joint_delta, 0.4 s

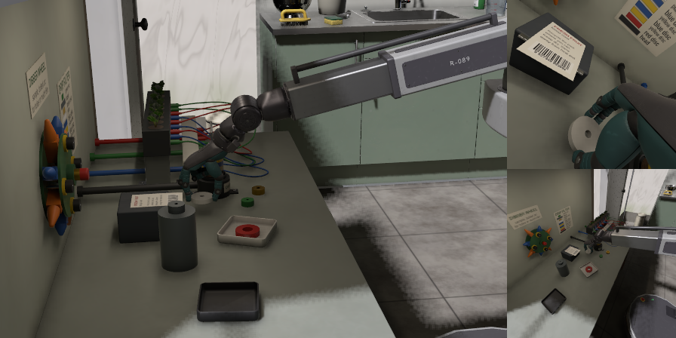R joints 4 76 210 -11 -41 18, 831 -59 843, 0 0 -100, 96 -27 0, 45, tips 15 15 122, 24 75 123, 7 74 123, -8 29 64, -17 31 57. Torso joints 705. Camera 906 1580 1486, -12 -94 -33, -99 13 -2

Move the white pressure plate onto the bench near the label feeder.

R500478508496522506485t502517497i499491499m499490498r500500499l501500501
